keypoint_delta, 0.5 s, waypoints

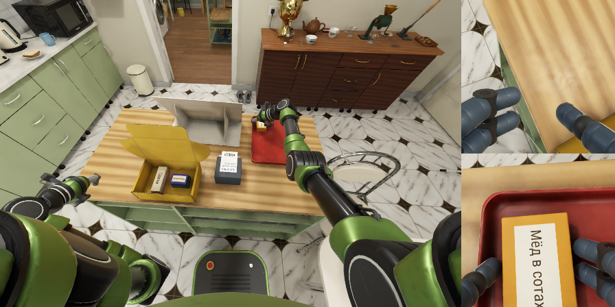R 183 716 730, -2 88 47, 100 3 0, 59, tips 0 -39 145, 12 38 147, -12 38 147. L -509 572 250, -33 85 40, 54 -17 82, 29, tips 0 24 146, 12 -23 146, -12 -23 147. Base. Head 0 54. Camera 745, 0 81 58, 100 0 0

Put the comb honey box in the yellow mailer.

R497500499502503500512498500t500500500i500501500m500501499 L500500499498500497503499505i500500500m500500500 B500500500
